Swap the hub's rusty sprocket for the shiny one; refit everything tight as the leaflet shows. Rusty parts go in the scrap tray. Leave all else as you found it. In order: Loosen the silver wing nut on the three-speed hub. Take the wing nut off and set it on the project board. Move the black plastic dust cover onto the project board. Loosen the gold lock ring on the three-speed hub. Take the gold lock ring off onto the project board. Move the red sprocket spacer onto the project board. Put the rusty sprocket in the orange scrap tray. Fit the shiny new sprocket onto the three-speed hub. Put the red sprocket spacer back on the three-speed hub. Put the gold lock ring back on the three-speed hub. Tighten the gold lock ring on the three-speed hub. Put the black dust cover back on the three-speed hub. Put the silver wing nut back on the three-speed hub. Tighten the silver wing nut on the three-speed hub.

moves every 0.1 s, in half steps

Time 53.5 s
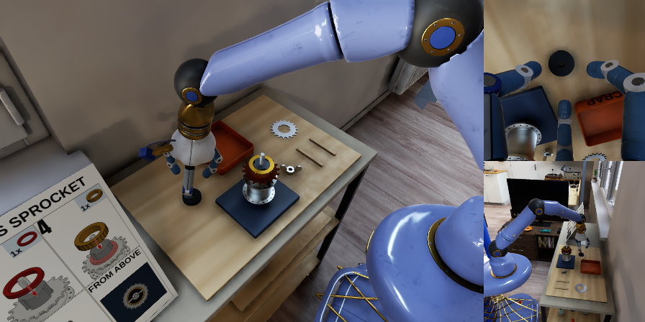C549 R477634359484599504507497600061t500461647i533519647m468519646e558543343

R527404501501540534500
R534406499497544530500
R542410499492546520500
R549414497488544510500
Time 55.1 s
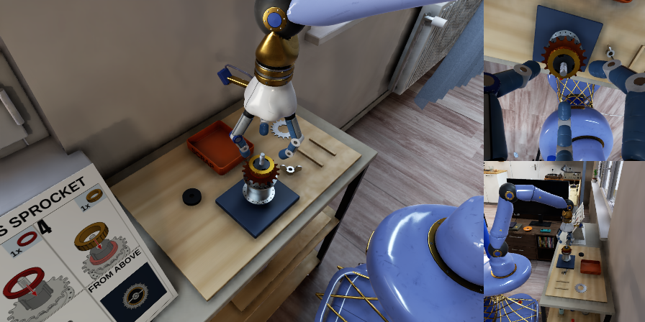C549 R514608357499600500588501547063t500461647i534520647m466520646e587522331

R500514500
R501530499
R500540497
R499542499
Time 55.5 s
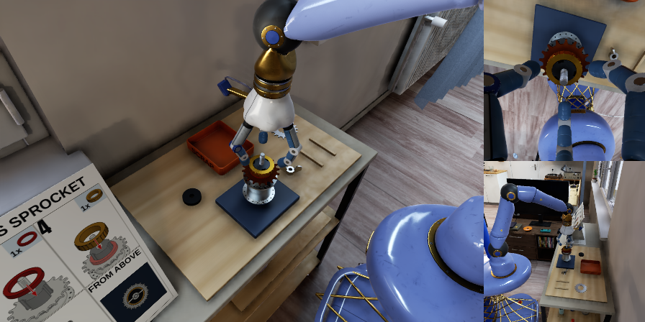C549 R514615357500600500588500547063t500461647i534520647m466520646e586523331

R500538500
R500530500500500500500
R501522499
R500514500
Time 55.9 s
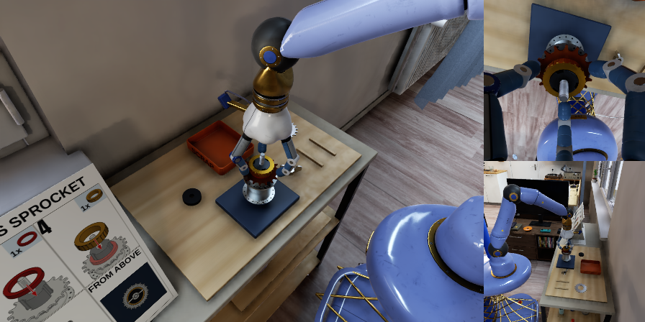C549 R514621357500600500588500547063t500461647i534520647m466520646e583524332

R500506500
R500502500
hold
Rt500503500i497498500m502499500
Rt500508500i493495500m507496500
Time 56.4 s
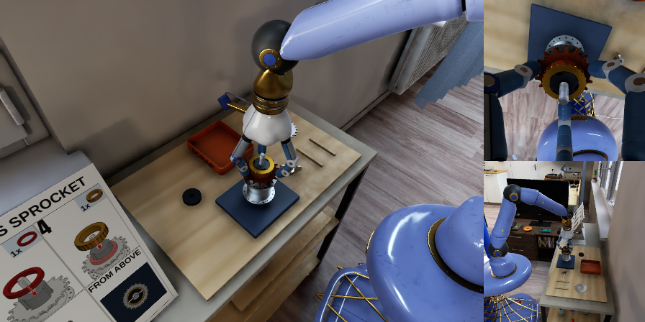C549 R514622357500600500588500547060t500462647i533519647m467519646e583524332

Rt500501500i498499500m502499500
Rt500506499i492496498m507495499
Rt500504500i496498500m503498500
Rm504498500
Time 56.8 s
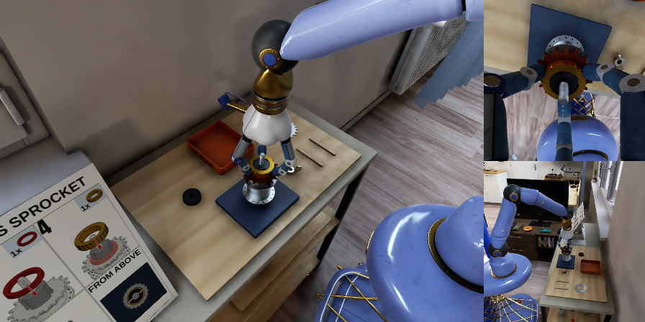C549 R514622357500600500588500547047t500468647i527516647m473516646e583524332

Rt500501500i499499500m501499500
Rt500506498i492495497m507496498
Rt500511496i485491494m513492495
Rt500512496i484490493m515492494
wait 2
R500498500500476500500i485491494
R500498500500454500500
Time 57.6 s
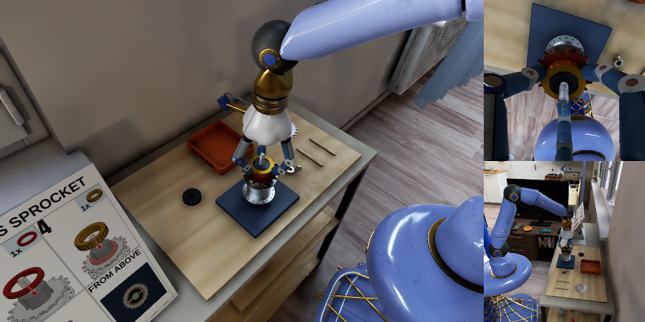C549 R514622357500600500584500553044t500469646i526515646m475514646e583524332

R500498500500446500500
R500498500500444500500
R500498500500444500500
R501498499501446501500
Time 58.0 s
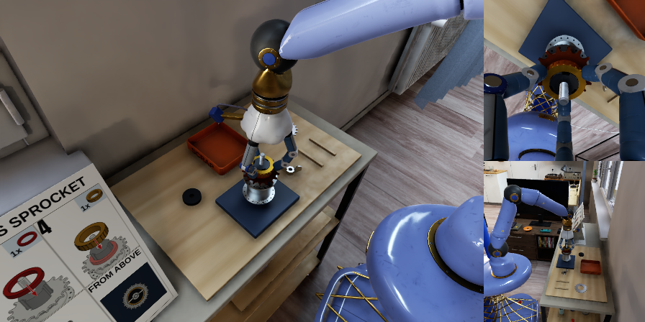C549 R514622357500600499555500583044t500469646i526515646m475514646e583524334

R501498499501446501500e506500511
R501498499500442500500
R500498500500424500500
R501498499501404501500
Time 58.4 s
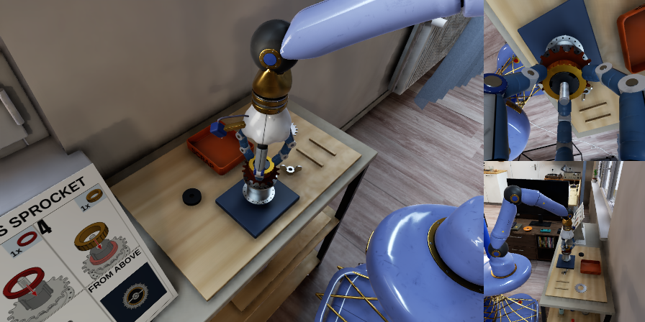C549 R514622357500600500511500599044t500470646i526516646m475515646e584524336

R501498499501394501500
R501498499500394500500
R501498499500392500500
R501498499501392501500
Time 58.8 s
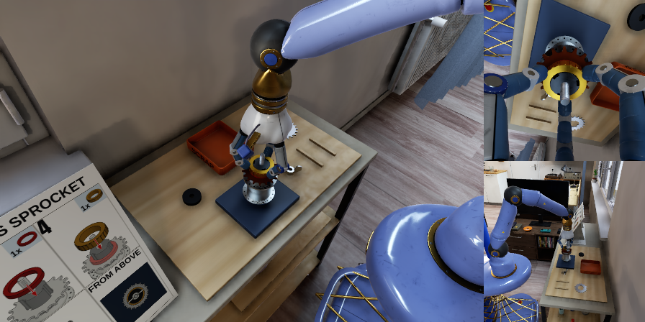C549 R514622357500600500436500577044t500470646i526516646m475515646e585524338

R501498499501394501500i485489493
R501498499500394500500
R501498499500392500500
R501498499500392500500
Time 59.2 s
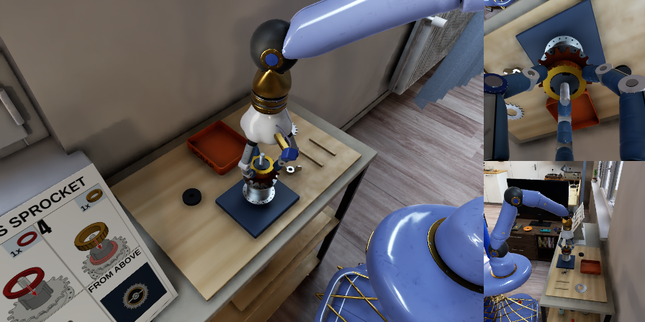C549 R514622357500600500400500506044t500470646i526516646m474515646e586525341

R503498500501394501500
R503498500501394501500e509504522
R503498500500392500500
R503498500500392500500
